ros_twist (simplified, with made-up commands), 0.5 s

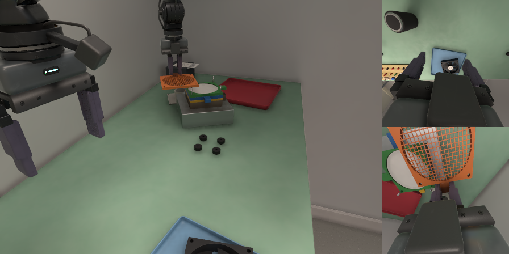R 491 -201 177, 0 0 -100, 73 68 0, 21. L 252 390 269, 0 0 -100, 0 -100 0, 94. Base. Camera -49 531 453, 47 -73 -50, -84 -54 -2

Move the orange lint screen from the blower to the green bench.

right_twist: {linear: {x: 0.067, y: 0.147, z: -0.127}, angular: {x: -0.01, y: 0.01, z: 0.05}}
right_gripper: {position: 0.000}
left_twist: {linear: {x: 0.000, y: 0.000, z: 0.000}, angular: {x: 0.00, y: 0.00, z: 0.00}}
left_gripper: {position: 0.094}
cmd_vel: {linear: {x: 0.000, y: 0.000}, angular: {z: 0.000}}
